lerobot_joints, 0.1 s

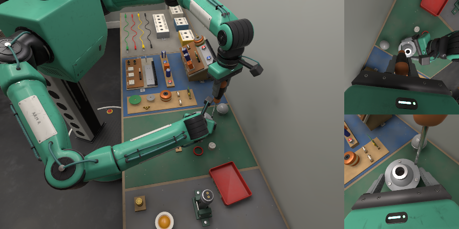R joints 67 36 -71 82 105 -63 -53, 674 -86 852, 2 70 -71, 100 -3 0, 98. L joints 107 -5 -106 47 113 -89 12, 715 -68 1020, 0 1 -100, -60 -80 0, 29. Torso joints 562. Base. Camera 709 -579 1497, -19 59 -78, 95 32 0
{"right_j1.pos": 66.9, "right_j2.pos": 35.7, "right_j3.pos": -70.9, "right_j4.pos": 82.1, "right_j5.pos": 105.0, "right_j6.pos": -62.6, "right_j7.pos": -53.3, "right_grip.pos": 89, "left_j1.pos": 106.5, "left_j2.pos": -4.6, "left_j3.pos": -106.1, "left_j4.pos": 46.7, "left_j5.pos": 113.5, "left_j6.pos": -89.3, "left_j7.pos": 11.8, "left_grip.pos": 26, "t1.pos": 561.8, "forward.pos": 0.0, "left.pos": 0.0, "turn_left.pos": 0.0}

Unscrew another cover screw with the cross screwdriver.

{"right_j1.pos": 66.9, "right_j2.pos": 35.6, "right_j3.pos": -70.8, "right_j4.pos": 82.0, "right_j5.pos": 105.1, "right_j6.pos": -62.6, "right_j7.pos": -53.3, "right_grip.pos": 80, "left_j1.pos": 106.2, "left_j2.pos": -1.7, "left_j3.pos": -104.0, "left_j4.pos": 51.2, "left_j5.pos": 111.4, "left_j6.pos": -89.5, "left_j7.pos": -15.7, "left_grip.pos": 0, "t1.pos": 561.3, "forward.pos": -0.1, "left.pos": 0.0, "turn_left.pos": 0.0}
